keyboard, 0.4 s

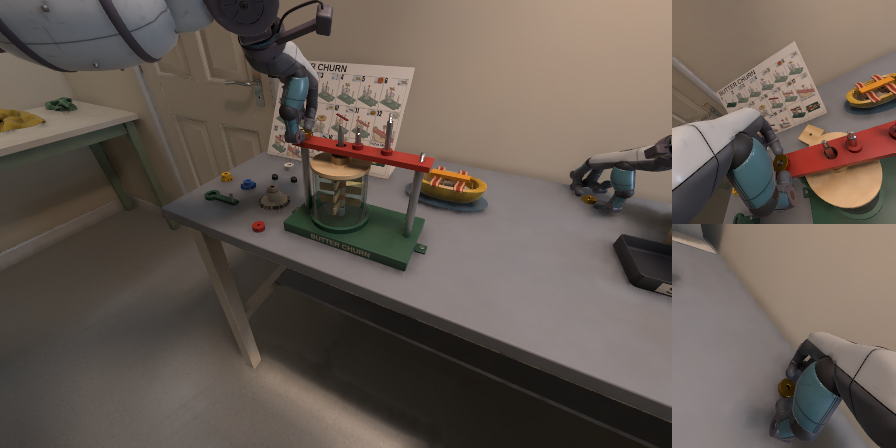R 639 372 579, 0 100 0, -6 0 100, 24, tips 24 27 133, 25 89 135, 9 54 93. L -65 186 520, 0 100 1, -20 1 -98, 15, tips 24 -33 133, 26 -83 135, 9 -54 92. Base. Camera 372, 0 61 79, 100 0 0

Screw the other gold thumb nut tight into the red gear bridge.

L> f1 w2 x2 index 0 4 -1
